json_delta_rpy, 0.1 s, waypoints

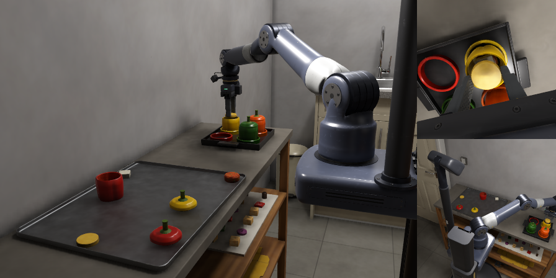R 554 -450 101, -1 0 -100, 1 -100 0, 47. Base. Camera -5 1082 461, 38 -88 -28, -92 -39 -3

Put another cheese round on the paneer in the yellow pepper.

{"arm": {"position": {"x": 0.4, "y": -0.5, "z": -10.0}, "rotation": {"roll": -0.2, "pitch": -0.2, "yaw": 0.0}, "grip": 0.51}, "base": {"forward": 0.0, "left": -0.3, "turn_left": 0.0}}
